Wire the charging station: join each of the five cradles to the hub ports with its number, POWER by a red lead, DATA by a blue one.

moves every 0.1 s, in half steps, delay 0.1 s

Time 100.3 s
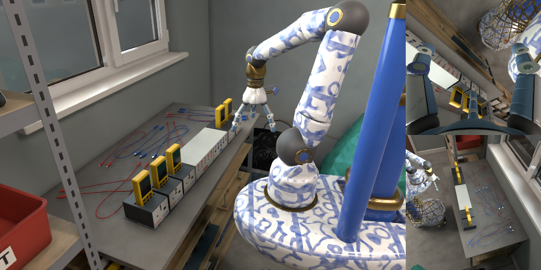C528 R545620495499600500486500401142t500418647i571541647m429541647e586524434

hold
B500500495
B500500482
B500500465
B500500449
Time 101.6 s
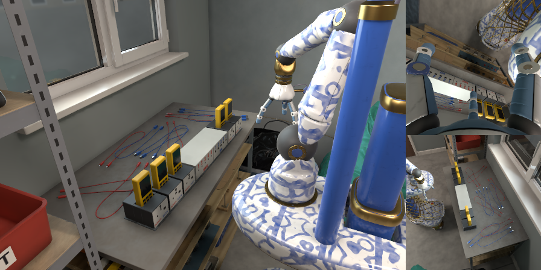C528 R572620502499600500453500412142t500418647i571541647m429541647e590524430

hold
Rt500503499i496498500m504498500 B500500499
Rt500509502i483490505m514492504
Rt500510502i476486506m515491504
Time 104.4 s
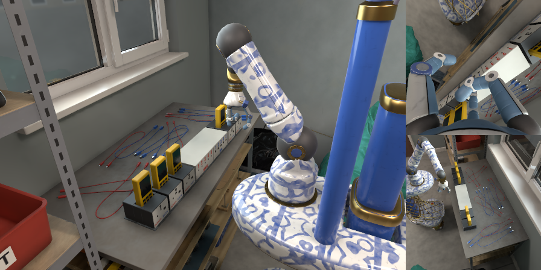C528 R525633516493599485405498532056t500458642i482490595m461523646e518538452

R428520520494566508500t500503498e466532516
R428520520495564507500
R426518519497564508500
R426518519497566508500
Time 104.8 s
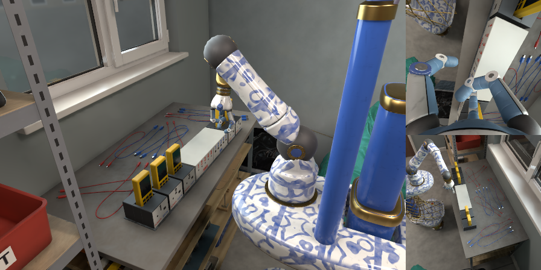C528 R509637521482598488431496573054t500461640i482490595m461523646e511545454

R429520519498566510500e472524495
R428520517498564510500e472524489
R428520517499564511500e473522484
R428520517501566510500t500499501
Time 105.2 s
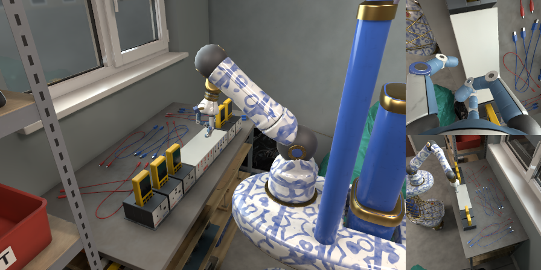C528 R493642526472596497474495596054t500461640i482490595m461523646e504551452

R429520516502566509500
R429520516503564510500
R429522516503564510500e467532465
R429524516505566509500e463540460
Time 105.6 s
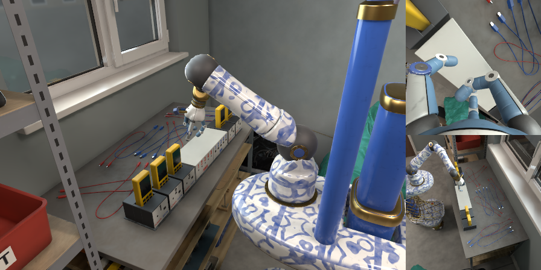C528 R477647530468594513523494597055t500460641i482490595m461523646e497558446

R428524514507566508500e464544458
R428524514507566508500e462552459
R430526513508564506500e462562459
R430528513508564506500e463574463
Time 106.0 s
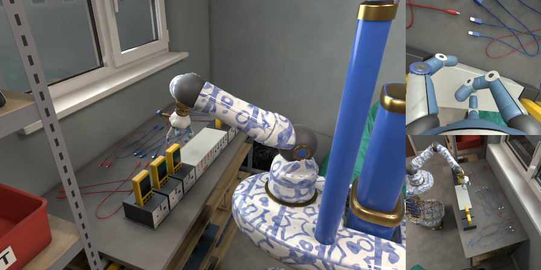C528 R462653534475592531566492575055t500460641i482490595m461523646e488570438

R432532513508566506500e465586469
R432536513510566505500e469596482
R432540513510566502500e476604497
R437542512510564502500e485604516
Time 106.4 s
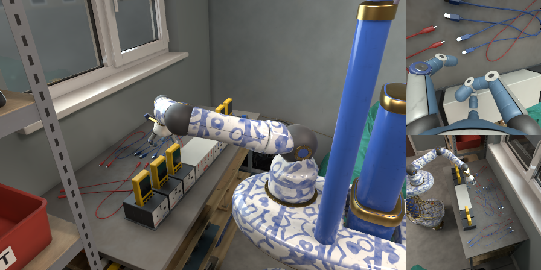C528 R447660537492589545594491534055t500460641i482490595m461523646e482591435

R448538510508554503500e493584532
R460532508507542502500e501564538
R471522506506530500500
R480516504504522502500
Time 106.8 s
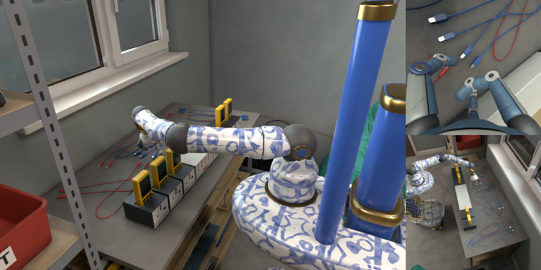C528 R438667539508587549600491501055t500460641i482490595m461523646e481606443

R491508502501512502500
R498502501
hold
hold
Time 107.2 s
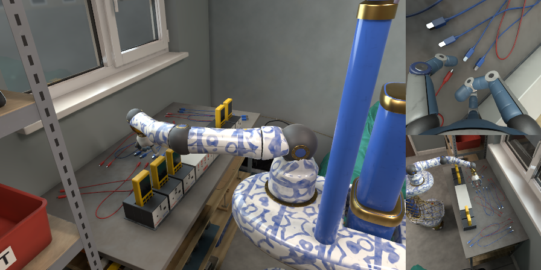C528 R437669540510586549600491496055t500460641i482490595m461523646e482608445

hold
hold
B503495500
B507485500
B513474500
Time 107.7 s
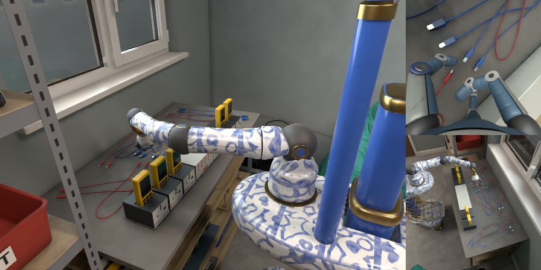C528 R437668542509586550600492496055t500460641i482490595m461523646e482607448

B518464500
B522456500
B525450500
B527446500
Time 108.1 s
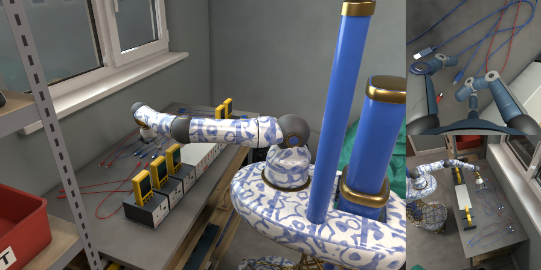C528 R438668563509586549600492496055t500460641i482490595m461523646e483607469

B529443501
R500500500 B529442500
B528443500
B526446500
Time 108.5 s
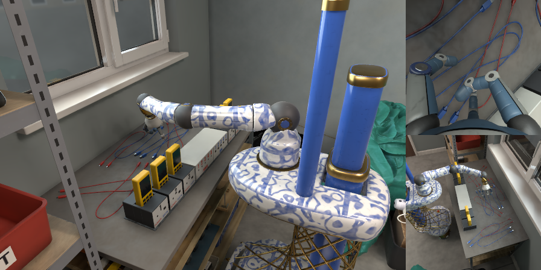C528 R438669591509586549600492496055t500460641i482490595m461523646e483607497

B524452500
B521459500
B516468500
B511477500
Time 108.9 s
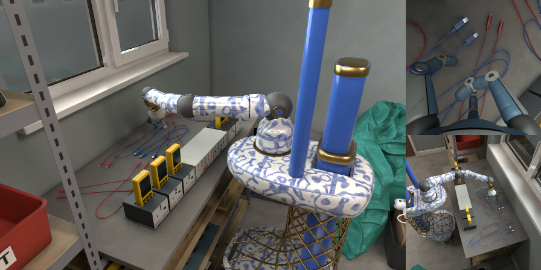C528 R439669612509587549600492496055t500460641i482490595m461523646e484607517

B506488500
hold
hold
hold
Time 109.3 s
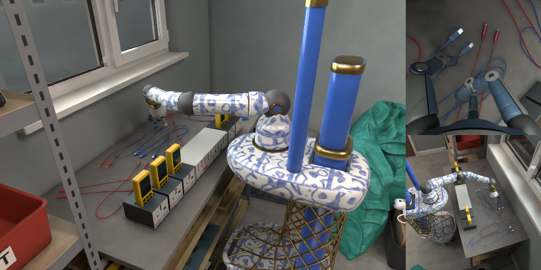C528 R439668615509586549600492496055t500460641i482490595m461523646e484607521

hold
hold
hold
Rm515492501
Rm510494504
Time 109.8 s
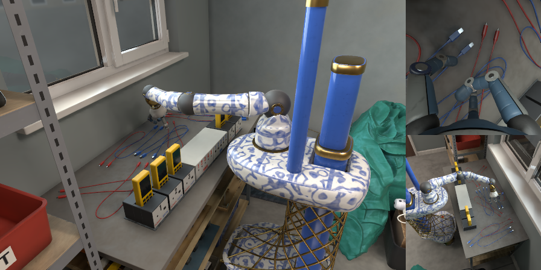C528 R439669615509586549600492496055t500460641i482490595m461522646e484607521

Rm510494503
Rm513493501
Rm516491498
Rm516491497
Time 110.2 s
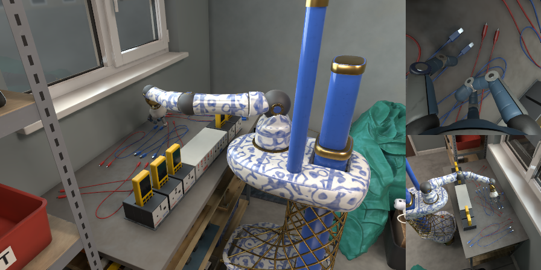C528 R439669615509586549600492496043t500460641i482490595m476514650e484607521

Rm516490495
Rm513493496
Rm508495497
Rt500499501
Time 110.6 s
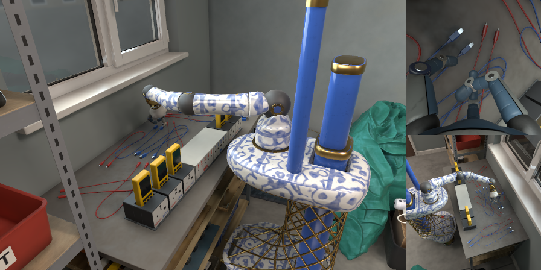C528 R439669615509586549600492496029t500460641i482490595m494504645e484607521

hold
Rt500499501
R500502503t500499501
R499512514
R497522527
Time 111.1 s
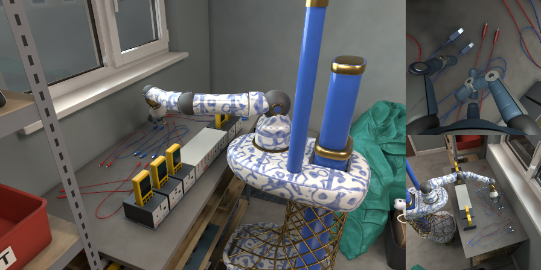C528 R439669615509586549600492496029t500458643i482490595m496502644e484608522

R495530534
R495534534
R495534522
R498528510
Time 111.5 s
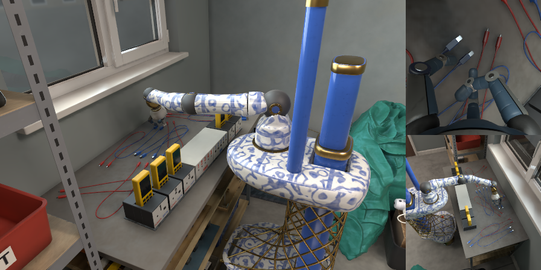C528 R438676622510586550599491496029t500458643i482490595m496502644e488613534

R500522503
R500516500
R500512500
R500508500501500502500
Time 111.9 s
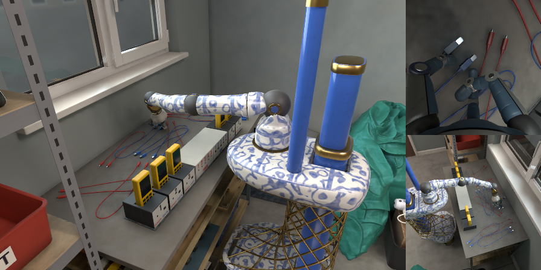C528 R437680623510586550600491496029t500458643i482490595m496502644e489615535

hold
hold
hold
R500502500
R500504500498500501500
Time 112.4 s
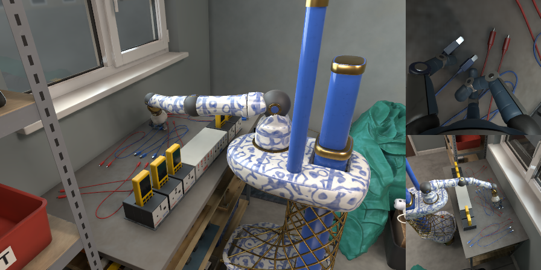C528 R437681623509586550600492496029t500458643i482490595m496502644e489615534

R500504500t500501499
Rt500502498
Rt500502498
hold
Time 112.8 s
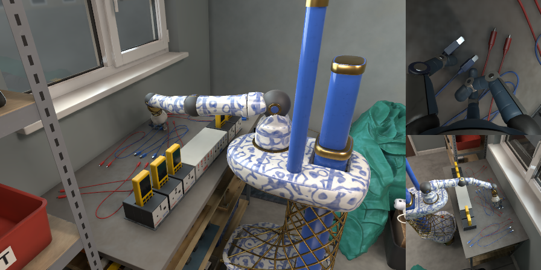C528 R437682623509586550600493496028t500460641i482490595m496502644e489615535

Rt500501499
Rm501500500
Rt500501500
Rt500520500
Rt500516505
Rt500517504
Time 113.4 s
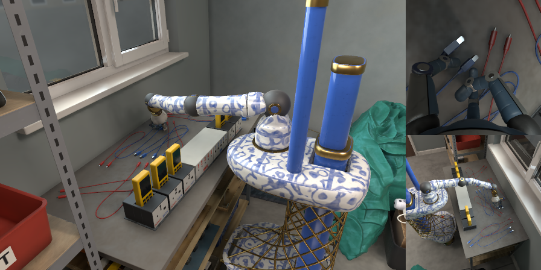C528 R437682623509586549600492496017t500475642i482490595m497502644e489615535

Rt500519500m499500500
Rt500522496
Rt500527489m499495498
Rt500529484m500487496
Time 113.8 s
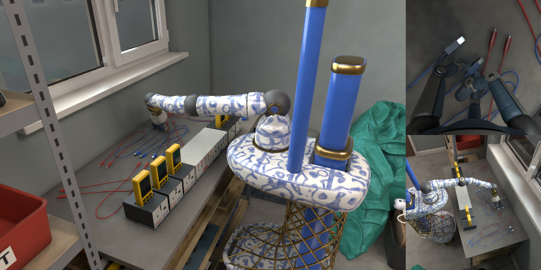C528 R437681623508586550600493496013t500490644i482490595m496512646e489615535

Rt500529482m502479493
Rt500527482m508475490
Rt500522485m510474489
Rt500517488
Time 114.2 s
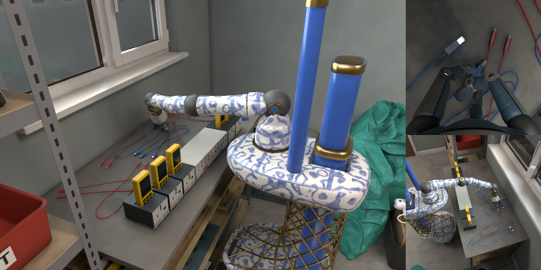C528 R437681623509586550600493496012t500497643i482490595m495518646e489615535

Rt500511492
R501498502
R501482502
R500462500
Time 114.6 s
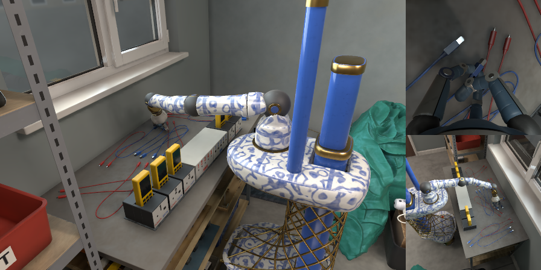C528 R437680623509587549600493496012t500495644i482490595m496516646e488614534

R500448500
R498444501
R500452500
R500464500
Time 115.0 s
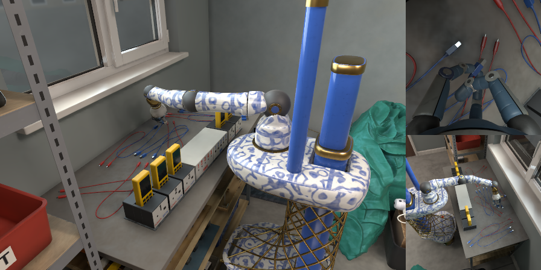C528 R437669623509587549600493496013t500495644i482490595m496516646e487608532

R500480500
hold
hold
hold
B494504500
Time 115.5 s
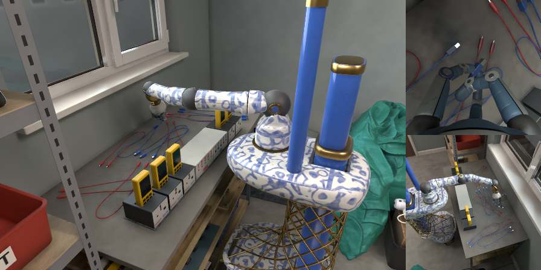C528 R437667623509587549600493496013t500495644i482490595m496516646e487607532

B484511500
B474518500
B470521500
B472519500
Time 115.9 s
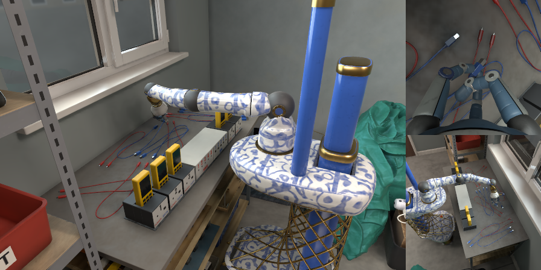C528 R442667614509587549600492496012t500495644i482490595m496516646e492607522

B479515500
B489508500
hold
hold
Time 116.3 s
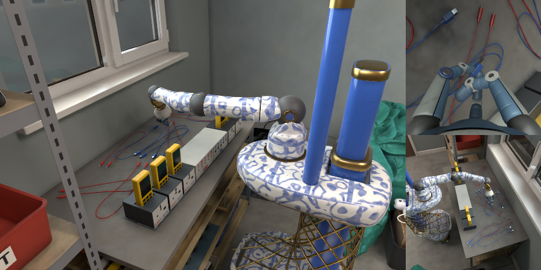C528 R446667606509586550600493496013t500495644i482490595m496516646e496607515

hold
hold
hold
Re500484503
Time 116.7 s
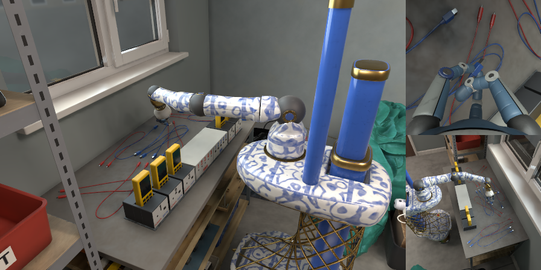C528 R446667607509587549600492496013t500495644i482490595m496516646e496607516

hold
hold
hold
hold
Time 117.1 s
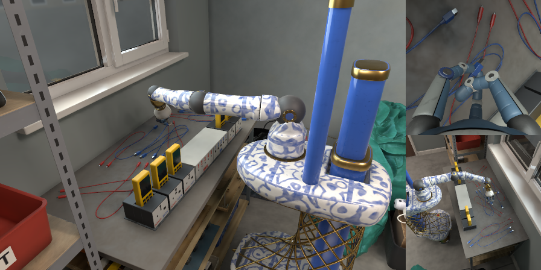C528 R446667606509587549600493496013t500495644i482490595m496516646e496605516

hold
R500498500
Re526412549
Re532404559
Re533420554
Re527450540
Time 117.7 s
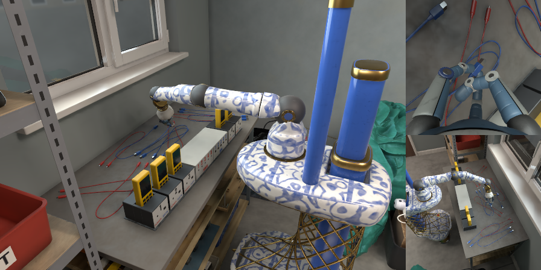C528 R449669608512587548599491493012t500495644i482490595m496516646e500593524

R488482495503496503500e517468523
R506474492500494503500
R514448480500488506500
R524418466499482511500
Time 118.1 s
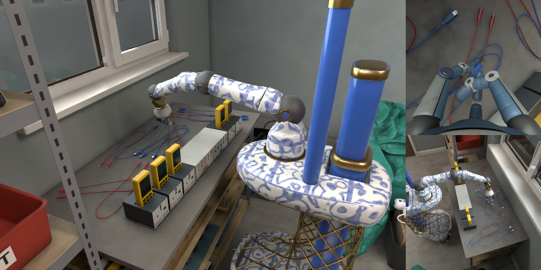C528 R447663605506587550600494499012t500495644i482490595m496516646e503580524

R530400461499478514500
R533388459497474515500
R534386457496474514500
R536384456496474514500
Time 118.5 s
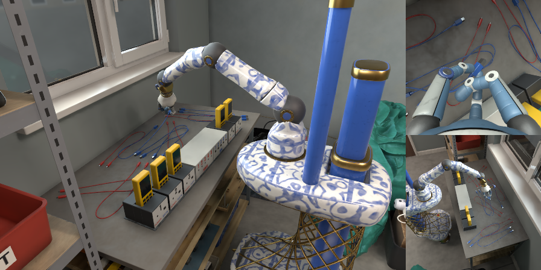C528 R452641597487586549598505517012t500495644i482490595m496516646e517550516

R535384454493474514500e605408487
R536386453491474511500
R538388452491474511500
R539390448489474512500
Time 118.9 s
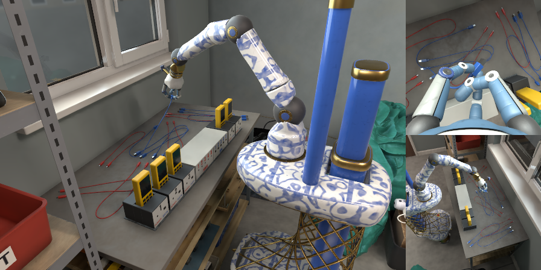C528 R460616586469586542592516535012t500494644i482490595m496516646e540532511

R541394444488474510500
R544400438488474510500
R546404431486474512500
R551408427486474512500
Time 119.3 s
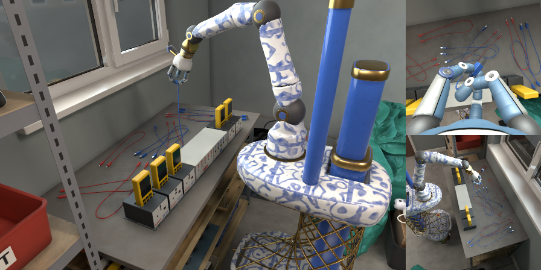C528 R468594572455584529582527551012t500494644i482490595m496516646e559523502

R553414423486476512500
R553420418485476510500
R555422416485474510500
R556426415484474509500
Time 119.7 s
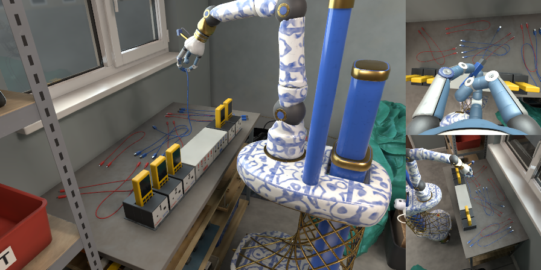C528 R480575554444582513569538562012t500494644i482490595m496516646e574520488

R558428414484476509500
R558430411482474510500
R558436408481472508500
R560442407478472508500
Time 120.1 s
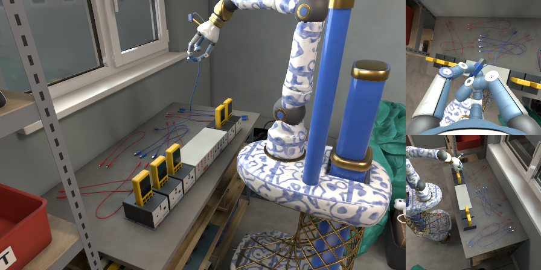C528 R492560534437577494554549568012t500495644i482490595m496516646e585521476

R561456405477470510500
R565484404471464512500
R562518410467460510500
R547564436467462510500
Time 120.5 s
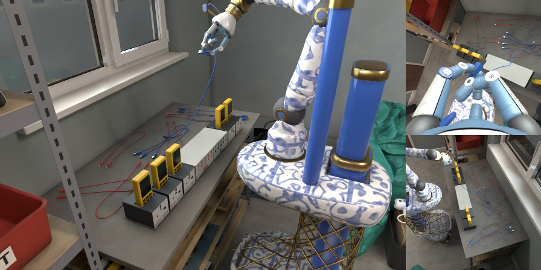C528 R506555513435568466533565569012t500494644i482490595m496516646e594524469

R530602461468466509500
R517620483471470506500
R510626494477476504500
R507628499481480503500
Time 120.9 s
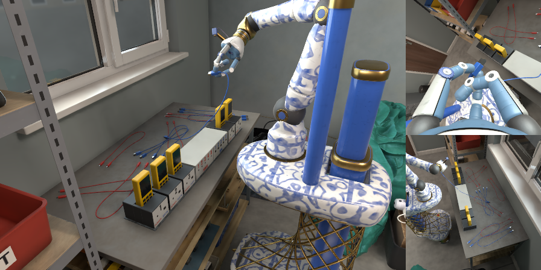C528 R512577504442553438513580558012t500494644i482490595m496516646e588521479

R505628503483482504500
R502628509484484506500
R503628510487488506500
R506628510492490512500
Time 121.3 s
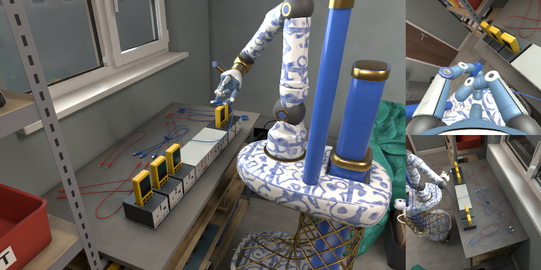C528 R513604505449541425502588547012t500494644i482490595m496516646e564522502

R506628513494494518500e396562634
R509628513496498520500
R513628515497502518500
R517628517496506514500
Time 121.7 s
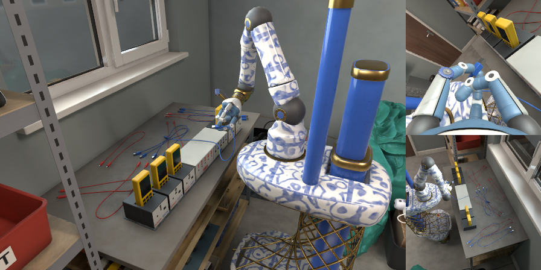C528 R514632507447530421488590542012t500494644i482490595m496516646e544541533

R521624524492512509500
R528616539490522506500
R534604555488528505500
R540584568487534506500
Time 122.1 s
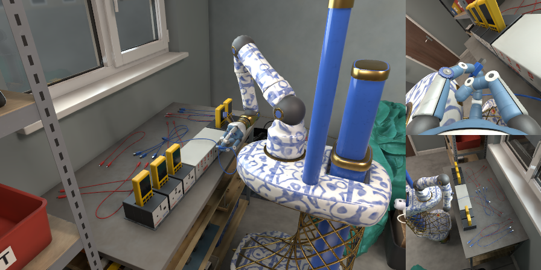C528 R519658515436519426486592537012t500494644i482490595m496516646e544571558

R540564571487536506500
R535544562491530505500
R523528549494522502500
R499516533497512500500
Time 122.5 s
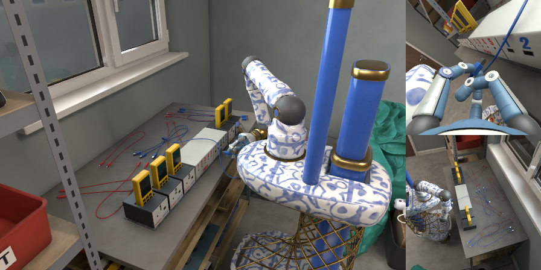C528 R527670529420510441489594531012t500494644i482490595m496516646e557587568

R482508518
R478504508
R484500506e486502496
hold
